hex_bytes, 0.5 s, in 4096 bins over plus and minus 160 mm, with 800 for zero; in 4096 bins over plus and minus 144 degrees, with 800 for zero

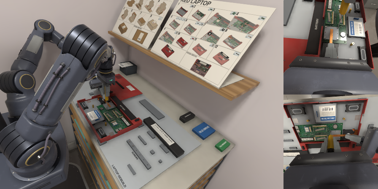R -146 476 702, 0 100 0, -62 0 79, 16. L -177 571 789, 42 70 -58, -81 0 -59, 0. Base. Camera 620, 5 55 83, 100 -10 0

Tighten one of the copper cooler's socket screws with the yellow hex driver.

7FA7F38448047FE688FFA800800800800800800FFF800800800
